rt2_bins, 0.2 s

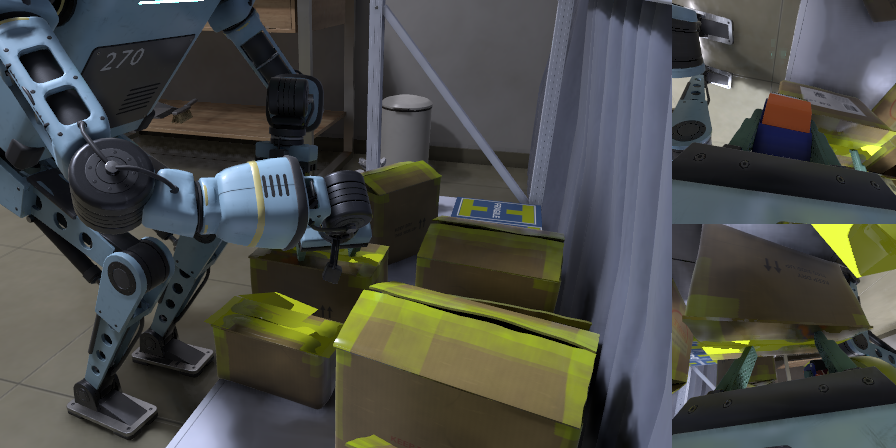R 488 -9 458, -39 57 -72, -83 -56 1, 80. L 359 81 494, 1 -17 -98, 100 6 0, 58. Base. Camera 850 -819 899, -36 84 -40, 92 39 0

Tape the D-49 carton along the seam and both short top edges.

0 128 128 128 128 128 128 70 128 128 127 127 127 129 144 128 128 128
